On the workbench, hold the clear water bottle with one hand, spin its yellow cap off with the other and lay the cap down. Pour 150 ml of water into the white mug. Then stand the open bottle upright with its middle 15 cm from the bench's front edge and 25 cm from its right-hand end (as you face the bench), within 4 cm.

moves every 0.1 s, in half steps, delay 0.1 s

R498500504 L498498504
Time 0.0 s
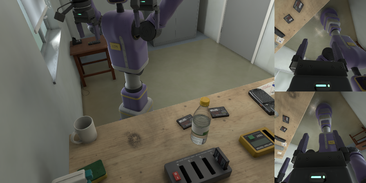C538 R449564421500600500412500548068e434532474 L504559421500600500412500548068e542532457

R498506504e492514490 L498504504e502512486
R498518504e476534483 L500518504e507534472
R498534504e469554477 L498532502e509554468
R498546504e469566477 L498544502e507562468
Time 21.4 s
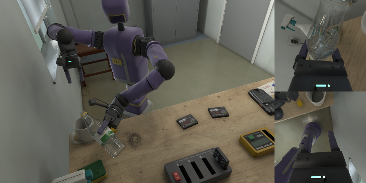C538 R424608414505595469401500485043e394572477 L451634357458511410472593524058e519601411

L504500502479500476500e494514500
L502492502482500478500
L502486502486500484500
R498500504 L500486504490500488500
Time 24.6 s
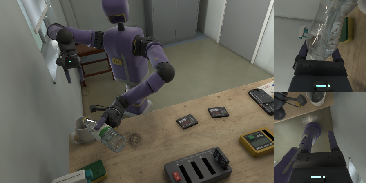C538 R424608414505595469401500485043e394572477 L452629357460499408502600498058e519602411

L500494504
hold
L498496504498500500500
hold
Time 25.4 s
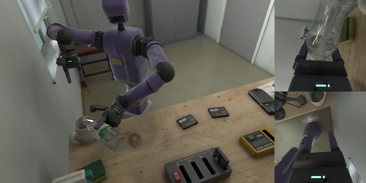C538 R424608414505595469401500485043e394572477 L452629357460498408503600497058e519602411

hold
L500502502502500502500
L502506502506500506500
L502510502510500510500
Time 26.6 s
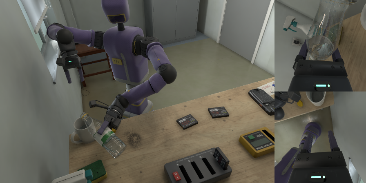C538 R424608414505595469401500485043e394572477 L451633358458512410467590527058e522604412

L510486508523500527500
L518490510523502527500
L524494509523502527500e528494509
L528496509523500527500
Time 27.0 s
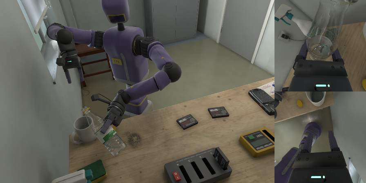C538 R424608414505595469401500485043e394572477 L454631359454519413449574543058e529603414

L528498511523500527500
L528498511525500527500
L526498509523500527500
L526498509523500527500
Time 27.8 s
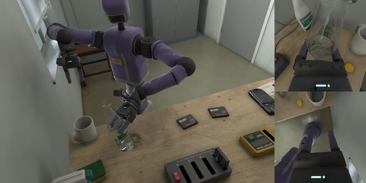C538 R424608414505595469401500485043e394572477 L467631362443528422426525563058e545603423

L524502509521500526500
L518506510516500520500
L514514508512500514500
L508518506
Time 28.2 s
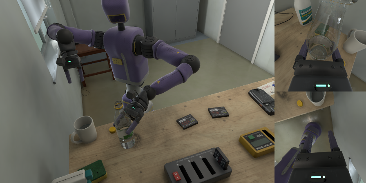C538 R424608414505595469401500485043e394572477 L472632364438529427424502565058e549604427

L502518504502500502500
L500512504502500502500
L500506504
L500502504
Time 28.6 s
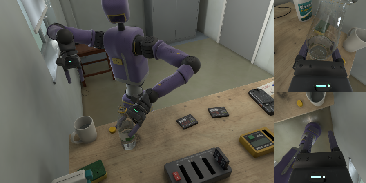C538 R424608414505595469401500485043e394572477 L473636364438529428424499565058e549605427

hold
hold
L498498502
hold
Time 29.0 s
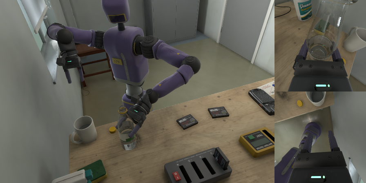C538 R424608414505595469401500485043e394572477 L473636364438529427424499565058e549606426

hold
hold
L500498504500500500510
hold
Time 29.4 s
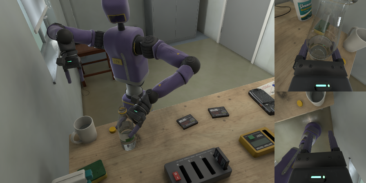C538 R424608414505595469401500485043e394572477 L473637364438529428424499565058e549606426

hold
hold
L502498508
L508496514
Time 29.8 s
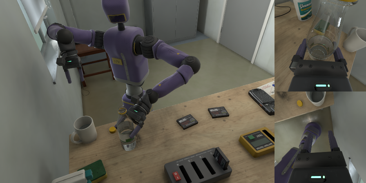C538 R424608414505595469401500485043e394572477 L473637364438529428424498565068e549605427

L519494526
L531492539
L539488549
L543482553
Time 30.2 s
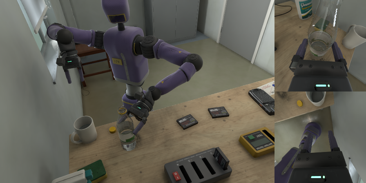C538 R424608414505595469401500485043e394572477 L478635370438529427424498565068e555603434

L537478547
L525482533
L512490520
hold
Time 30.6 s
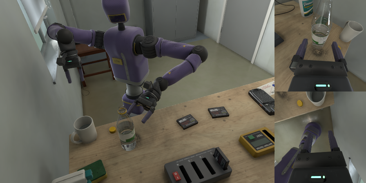C538 R424608414505595469401500485043e394572477 L486632379438529427424499565068e561600442

hold
hold
hold
hold
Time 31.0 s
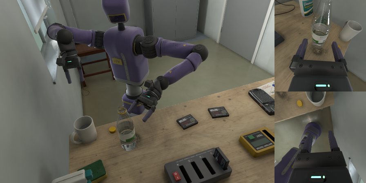C538 R424608414505595469401500485043e394572477 L486632379438529428424498565068e561600442

hold
hold
hold
hold
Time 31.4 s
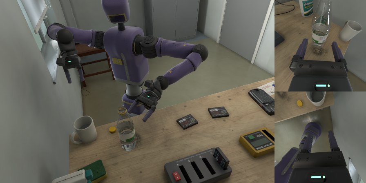C538 R424608414505595469401500485043e394572477 L486632379438529428424498565068e561600442

hold
hold
hold
hold
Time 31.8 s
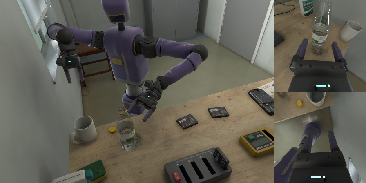C538 R424608414505595469401500485043e394572477 L486632379438529428424498565068e561600442

hold
hold
hold
hold
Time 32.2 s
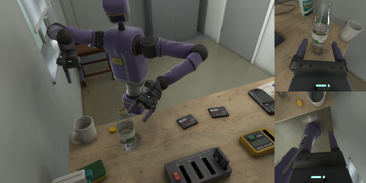C538 R424608414505595469401500485043e394572477 L486632379438529428424498565068e561600442

done
